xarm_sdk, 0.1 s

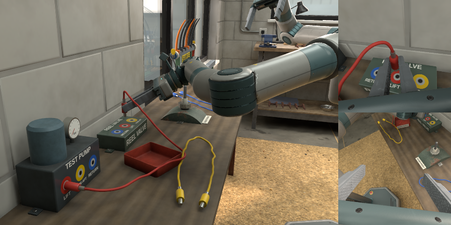R 455 -4 389, -15 71 -68, 94 -11 -33, 128. L 642 594 119, 64 59 -50, 68 -73 1, 17. Camera -133 1295 438, 61 -73 -31, -76 -64 1
right.set_servo_cartesian([455.0, -3.7, 389.4, -154.2, -40.7, 65.5])
right.set_gripper_position(850)
left.set_servo_cartesian([642.2, 594.1, 119.1, 179.1, -60.3, 44.0])
left.set_gripper_position(112)

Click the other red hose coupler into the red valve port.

left.set_servo_cartesian([643.2, 594.1, 111.5, 179.2, -60.2, 43.9])
left.set_gripper_position(1)
